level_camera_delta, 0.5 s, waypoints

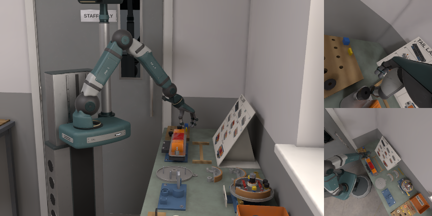R 139 547 1895, 0 100 0, 92 0 40, 35, tips 15 27 123, 24 78 126, 6 77 125. Base. Camera 627, 0 23 97, 100 -1 0

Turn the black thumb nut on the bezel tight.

R475501519500494500515t499484503i500500500m500501500 B500500500
